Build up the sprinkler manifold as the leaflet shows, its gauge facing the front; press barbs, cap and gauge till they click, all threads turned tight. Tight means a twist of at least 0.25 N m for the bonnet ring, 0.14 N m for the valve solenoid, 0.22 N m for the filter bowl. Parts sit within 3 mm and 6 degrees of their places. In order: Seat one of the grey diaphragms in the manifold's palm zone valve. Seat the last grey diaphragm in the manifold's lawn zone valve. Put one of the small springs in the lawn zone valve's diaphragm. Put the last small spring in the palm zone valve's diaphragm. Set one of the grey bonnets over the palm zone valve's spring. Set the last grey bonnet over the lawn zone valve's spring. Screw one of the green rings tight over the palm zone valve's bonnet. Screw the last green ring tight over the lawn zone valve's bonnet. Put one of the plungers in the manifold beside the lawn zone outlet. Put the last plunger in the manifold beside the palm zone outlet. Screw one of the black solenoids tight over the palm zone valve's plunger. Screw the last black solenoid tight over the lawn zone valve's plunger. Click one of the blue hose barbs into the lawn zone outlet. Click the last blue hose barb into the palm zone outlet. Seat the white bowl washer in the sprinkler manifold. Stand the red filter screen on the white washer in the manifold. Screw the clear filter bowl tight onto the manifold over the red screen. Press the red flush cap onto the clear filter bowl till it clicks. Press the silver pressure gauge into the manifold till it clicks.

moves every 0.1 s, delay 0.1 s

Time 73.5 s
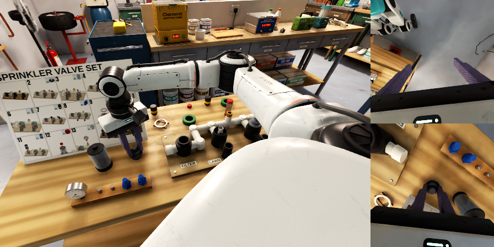C542 R456618340500600500424500435030e531548347 L377542186500600500436500423128e422496130 E450542

R501498500500500500490
R502491500
R505483501
R515475503e515485503
R526470504
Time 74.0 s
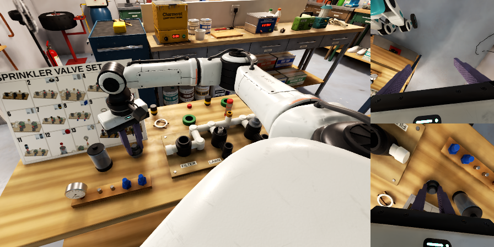C542 R457614340499600500424500435030e532546347 L377542186500600500436500423128e422496130 E450542

R535470505
R541472507
R545475508499500499500
R547478508
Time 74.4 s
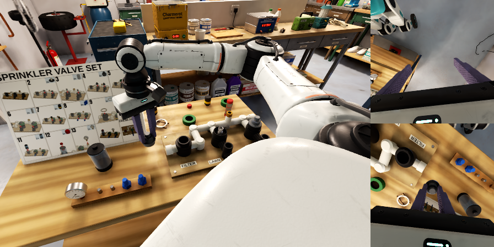C542 R471601343499600501424500435030e547540348 L377542186500600500436500423128e422496130 E450542

R549482508
R550485508
R551488508
R551491508
